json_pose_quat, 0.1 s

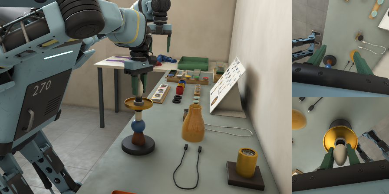R 417 106 246, 0 0 -100, -46 -89 0, 33. L 426 431 361, 1 0 -100, 100 8 1, 74. Base. Camera 656 -736 529, -23 91 -33, 97 25 2
{"right": {"position": [0.417, 0.106, 0.246], "rotation": [0.000, -0.972, 0.236, -0.002], "gripper": 0.033}, "left": {"position": [0.426, 0.431, 0.361], "rotation": [0.004, 0.680, 0.733, 0.002], "gripper": 0.074}, "base": [0.000, 0.000, 0.000]}

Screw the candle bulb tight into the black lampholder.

{"right": {"position": [0.417, 0.107, 0.246], "gripper": 0.051}, "left": {"gripper": 0.080}}
